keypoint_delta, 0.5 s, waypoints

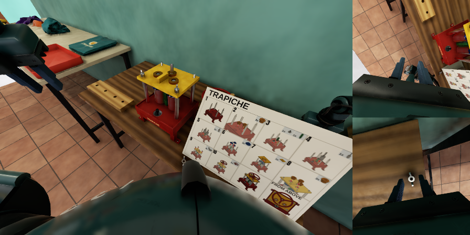R 595 498 346, 11 99 13, 82 -1 -58, 40. L -307 177 261, -6 96 26, 97 -1 24, 34. Base. Head 6 48. Camera 532, 0 74 67, 100 0 0

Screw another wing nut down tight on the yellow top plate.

R500520499501500501501500501 B500500500 E501500
